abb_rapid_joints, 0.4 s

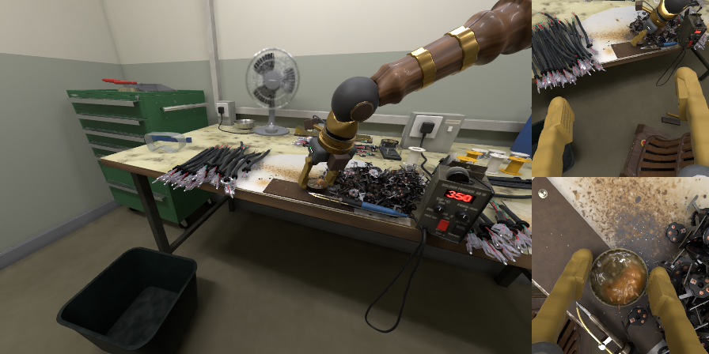R joints 105 55 50 112 60 54 82, 494 -314 790, 39 -8 -92, -21 -98 0, 55. L joints 159 49 20 123 13 -27 116, 430 142 1073, 28 -83 -49, -80 -48 35, 100. Torso joints 331. Camera 172 -36 1004, 82 -35 -45, -39 -92 1
T_ROB_R: MoveAbsJ [105.0,55.4,49.9,112.3,59.5,54.1,81.7], vmax, fine, tool0;
T_ROB_R: g_MoveTo 55.5;
T_ROB_L: MoveAbsJ [158.6,49.5,20.0,122.6,13.2,-27.2,115.9], vmax, fine, tool0;
T_ROB_L: g_MoveTo 100.0;
Set_torso [330.7];

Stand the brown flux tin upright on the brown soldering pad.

T_ROB_R: MoveAbsJ [107.2,54.2,50.8,112.5,62.7,55.8,81.0], vmax, fine, tool0;
T_ROB_R: g_MoveTo 46.1;
T_ROB_L: MoveAbsJ [158.6,49.5,20.0,122.7,13.2,-27.2,115.9], vmax, fine, tool0;
